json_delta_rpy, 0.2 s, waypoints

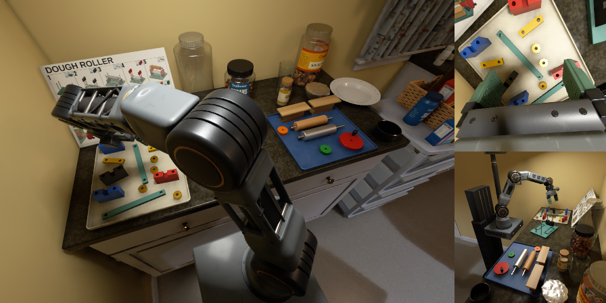R 481 290 176, 38 -19 -91, -43 -90 1, 94. Base. Camera 12 142 602, 59 -20 -78, -32 -95 0

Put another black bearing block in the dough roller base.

{"arm": {"position": {"x": -2.5, "y": 22.5, "z": -5.7}, "rotation": {"roll": 0.5, "pitch": -0.2, "yaw": 9.0}}, "base": {"forward": 0.1, "left": 0.0, "turn_left": 0.0}}
